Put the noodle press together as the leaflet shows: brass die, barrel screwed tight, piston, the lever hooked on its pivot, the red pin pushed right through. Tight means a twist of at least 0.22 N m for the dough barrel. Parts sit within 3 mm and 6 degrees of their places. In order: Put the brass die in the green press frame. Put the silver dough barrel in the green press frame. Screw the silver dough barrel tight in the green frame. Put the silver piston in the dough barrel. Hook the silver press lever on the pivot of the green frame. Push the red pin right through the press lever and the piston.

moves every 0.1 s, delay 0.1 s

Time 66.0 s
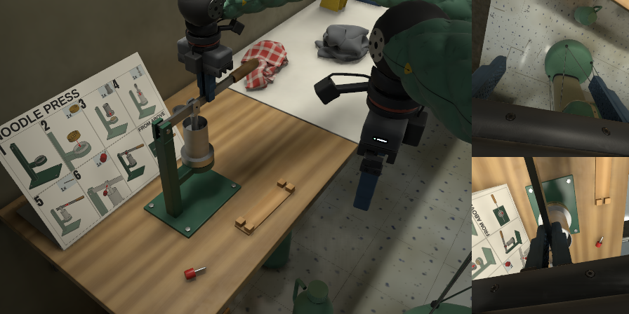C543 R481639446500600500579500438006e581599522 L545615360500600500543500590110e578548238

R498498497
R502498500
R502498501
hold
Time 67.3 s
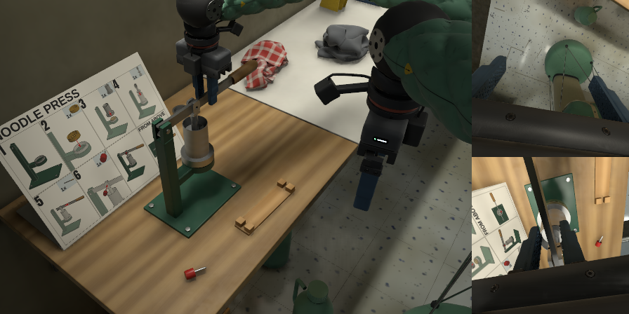C543 R480640446501600501579500439025e581599522 L545615360500600500543500590110e578548238

R502483501500501500518
R504476497
R506474491500501501500
R510477477500503501500
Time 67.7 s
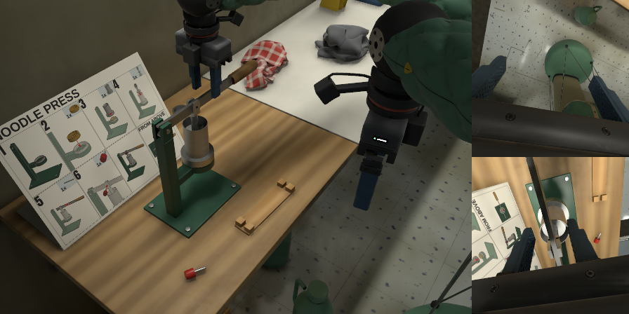C543 R481631444500600501578500437043e581595520 L545615360500600500543500590110e578548238

R513484464500506500500
R511498455500507500500
R507513454500508500500
R501526456500508500500
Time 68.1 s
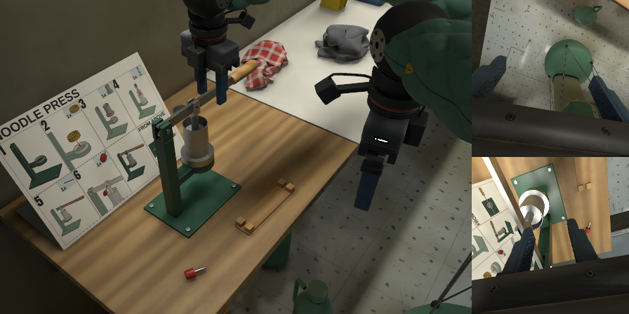C543 R485630426500600501572501430043e576593512 L545615360500600500543500590110e578548238

R496533460499508500500
R494536465499507500500
R494539466500507500500
R493539466500507501500
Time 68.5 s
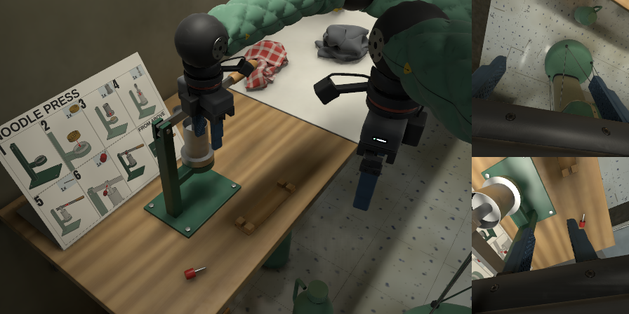C543 R482646410501600501563500423043e569600502 L545615360500600500543500590110e578547239

R492540465500508501500
R491539467499507501500
R491540467499507501500
R491540470500507501500
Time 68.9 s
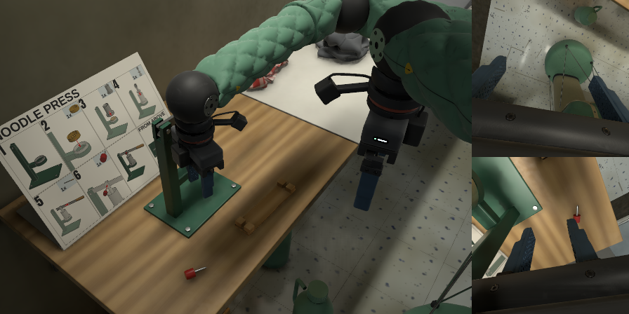C543 R477664396500600500554500416043e563609490 L545615360500600500543500590110e578547239

R491541469500507500500
R491540470500507500500
R492542471500506501500
R493542474500505501500
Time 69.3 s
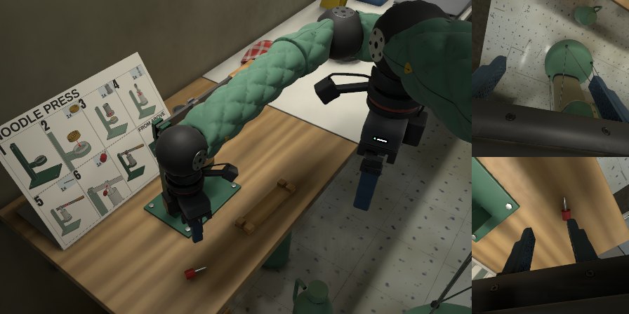C543 R473683382501600501545500411043e558619476 L545615360500600500543500590110e578547239

R495539480499505501500
R498531487
R499521495
R501508499
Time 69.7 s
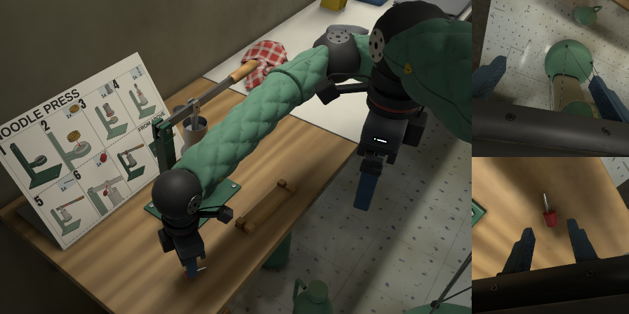C543 R471697376500600500541500409043e557627469 L545615360500600500543500590110e578547239

R502502500
R501498500
hold
hold
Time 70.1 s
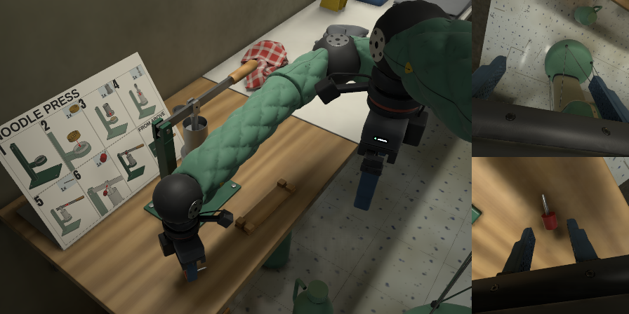C543 R471698376500600500542500409043e557628469 L545615360500600500543500590110e578547239

hold
R502504501
R502510501
R501514500
R501512500
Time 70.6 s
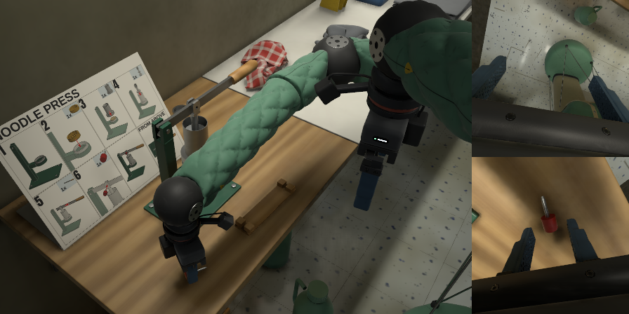C543 R471701376500600500542500409043e557630468 L545615360500600500543500590110e578547239

R501509501
R501504501
hold
R502499501
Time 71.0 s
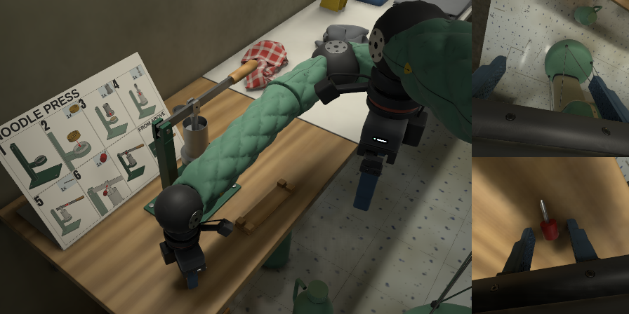C543 R471705376500600500542500409043e557632468 L545615360500600500543500590110e578547239

R502498501500501500466
hold
hold
hold
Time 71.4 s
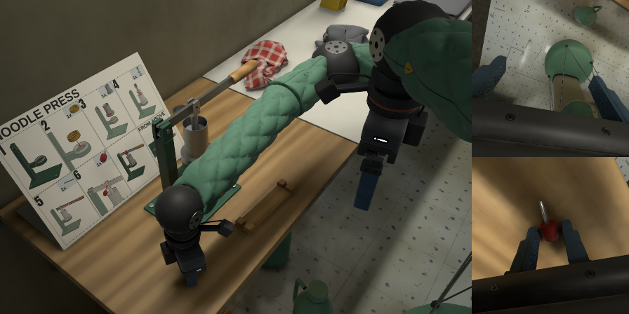C543 R471705376500600500541500409019e557632468 L545615360500600500543500590110e578547239

hold
hold
R501491501
R502482503500498500500
R505471510500488500500
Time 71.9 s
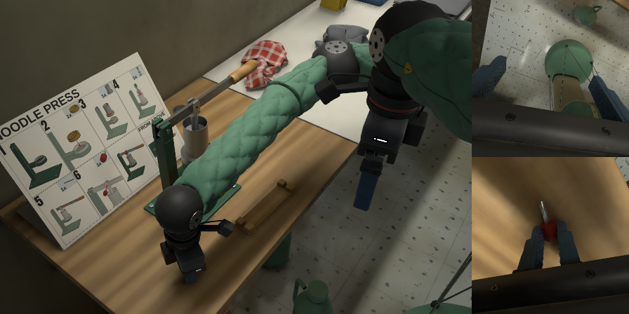C543 R471703376500600500541500409018e557630469 L545615360500600500543500590110e578547239

R508465518500478500500
R510459525500471500500
R512458529500467500500
R512457530500464500500
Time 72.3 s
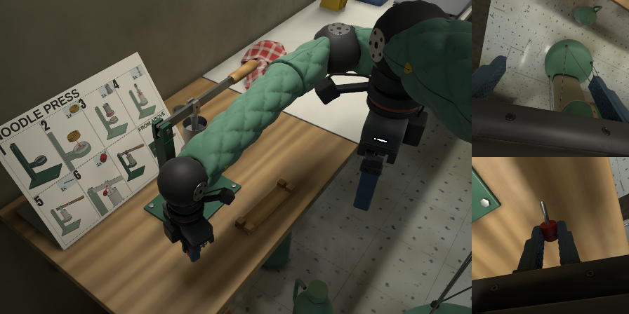C543 R474688385500600500570500428018e559621481 L545615360500600500543500590110e578547239

R512457530500463499500
R512457531500463499500
R512457532500463500500
R512458532500463500500
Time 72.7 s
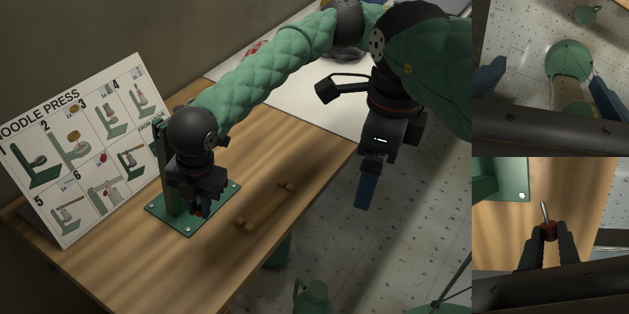C543 R479670398500600500597500475018e564612494 L545615360500600500543500590110e578547239

R512458532500463500500
R511458533500463499500
R510458534500462499500
R509460535501462500500
